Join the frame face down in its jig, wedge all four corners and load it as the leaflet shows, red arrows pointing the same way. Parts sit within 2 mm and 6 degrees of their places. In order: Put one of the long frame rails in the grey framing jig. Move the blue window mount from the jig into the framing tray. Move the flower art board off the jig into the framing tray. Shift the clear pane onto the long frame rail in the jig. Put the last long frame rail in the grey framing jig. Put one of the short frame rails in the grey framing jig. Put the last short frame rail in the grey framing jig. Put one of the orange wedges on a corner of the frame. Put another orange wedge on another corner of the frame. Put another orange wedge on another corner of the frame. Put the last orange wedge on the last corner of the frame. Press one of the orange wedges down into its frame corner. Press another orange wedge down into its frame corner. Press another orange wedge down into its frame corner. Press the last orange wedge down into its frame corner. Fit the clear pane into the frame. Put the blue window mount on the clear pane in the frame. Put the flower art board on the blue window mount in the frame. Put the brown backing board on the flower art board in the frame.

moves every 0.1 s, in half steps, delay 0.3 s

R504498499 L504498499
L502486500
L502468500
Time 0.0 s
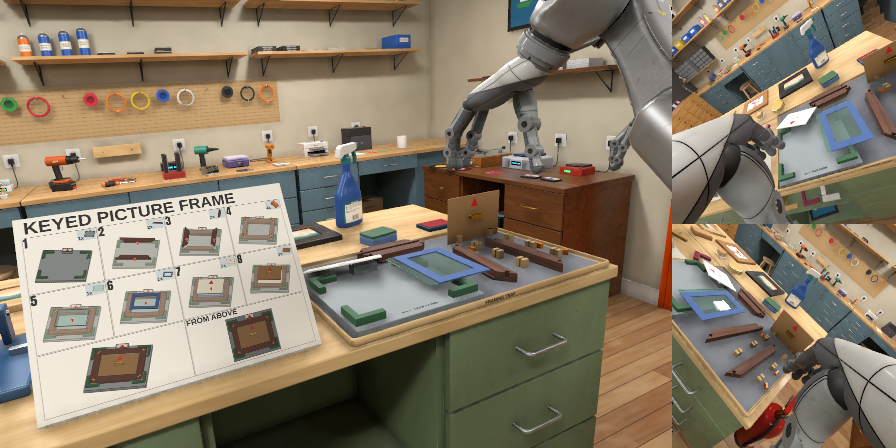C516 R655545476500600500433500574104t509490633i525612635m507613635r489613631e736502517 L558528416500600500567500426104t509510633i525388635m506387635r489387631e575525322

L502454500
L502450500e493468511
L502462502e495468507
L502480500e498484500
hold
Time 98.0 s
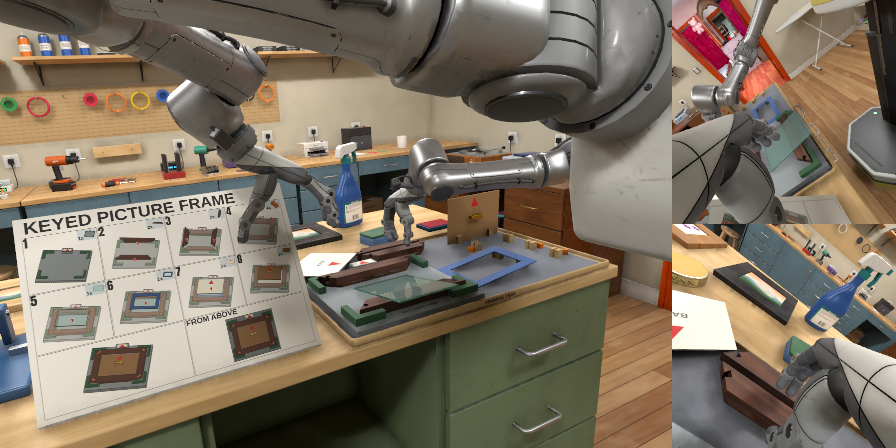C516 R534589523500600500457501590044t514520634i525581635m507581636r489544571e634543490 L478552423500600500410500457104t507524626i525374626m507373626r489373623e450472333

R502502500
R502508500
R504510497
R504510497
R502510498
R502510500
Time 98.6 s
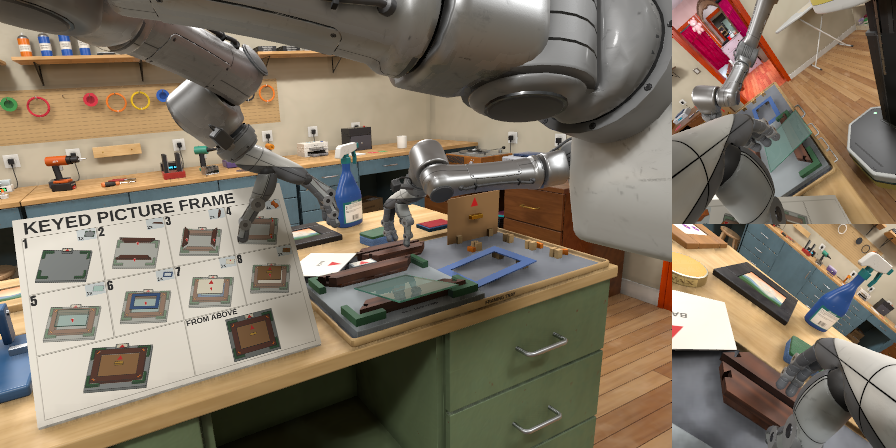C516 R534590523500600500457500590044t514520634i525581635m507581636r489544571e634543489 L478552423500600500410500457104t507524626i525374626m507373626r489373623e450472333

R504510497
R505508495
R505506491
R507504489
R507506489
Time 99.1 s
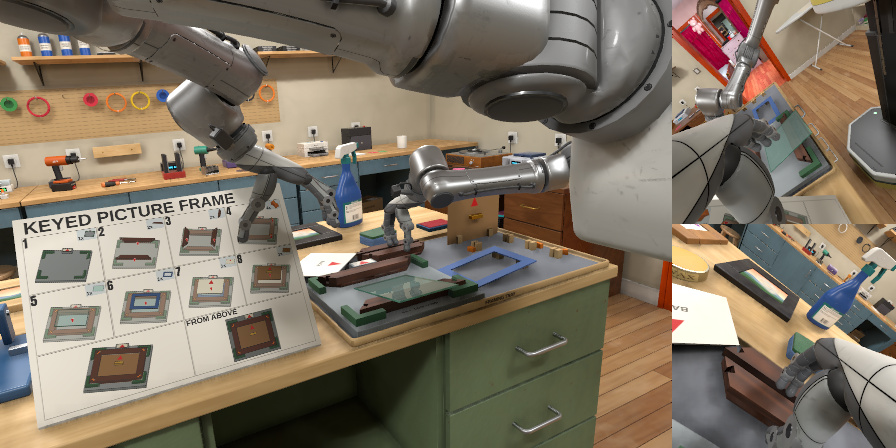C516 R534593522500600500458500591044t514520634i525581635m507581636r489544571e634545488 L478552423500600500410500457104t507524626i525374626m507373626r488373623e450472333

R507508493m499500500
R505512493500500500500i500499500
R505514493i500498500m499498500
R502498500500500500500i500497500
Ri500498500
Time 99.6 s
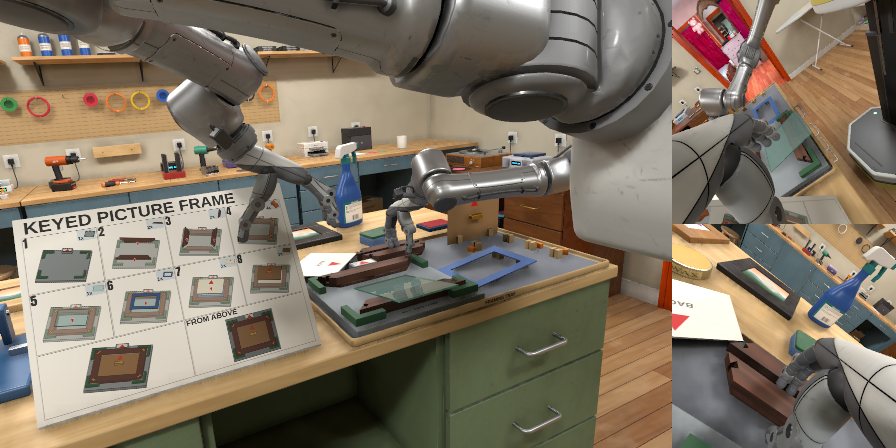C516 R535594521500600501457499590046t514520634i525583635m507583635r489544571e635546488 L478552423500600500410500457104t507524626i525374626m507373626r488373623e450472333

hold
R504498497m501500500
Ri500501500
hold
R502498500498500500500
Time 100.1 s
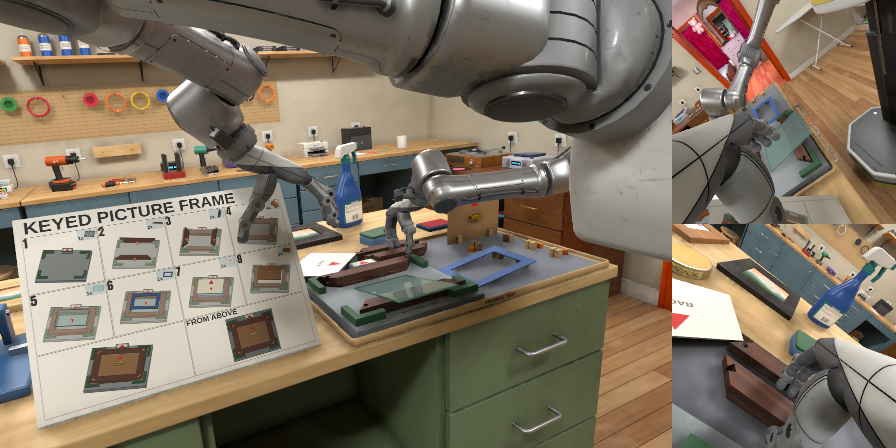C516 R535594521500600501457499590044t514520634i525580635m506581635r489544571e635546487 L478552423500600500410500457104t507524626i525374626m507373626r489373623e450472333

R502504500498502500500
R500510500
R500510498500502500500
R502504498500502500500
Rm500502500
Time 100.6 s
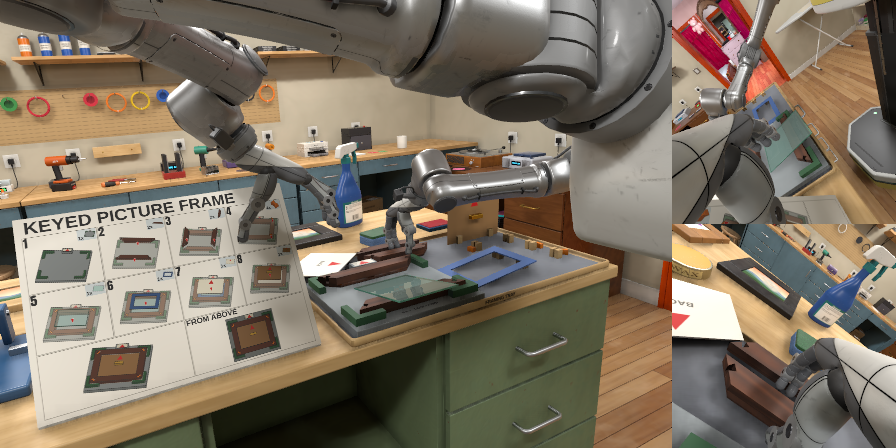C516 R535595521500600500458500591044t514520634i525581635m507581635r489544571e635547487 L478552423500600500410500457104t507524626i525374626m507373626r489373623e450472333

Rt500501500i500499500m500499500
Rt501504500i500496500m500496500
Rt501505500i500495500
Ri500495500m500496500
Rt501504500i500495500m500495500
Rt501504500i500495500
